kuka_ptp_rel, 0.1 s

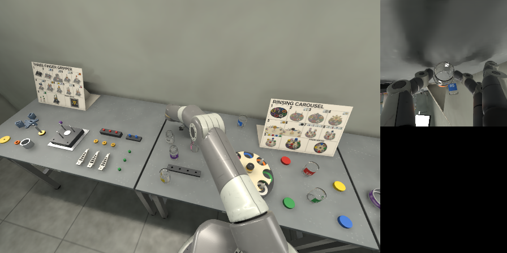R joints -33 76 9 53 -83 90 25, 717 251 32, 30 -66 -69, 95 26 16, 45, tips 0 -36 176, 30 103 173, 0 33 178, -30 94 177. Torso joints 748. Base. Camera 16 177 855, 64 17 -75, 25 -97 0

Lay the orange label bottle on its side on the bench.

GRIP(43.8)
SET_thumb({thumb_x 0.0, thumb_y -3.0, thumb_z 0.0})
SET_middle({middle_x 0.0, middle_y 3.2, middle_z 0.1})
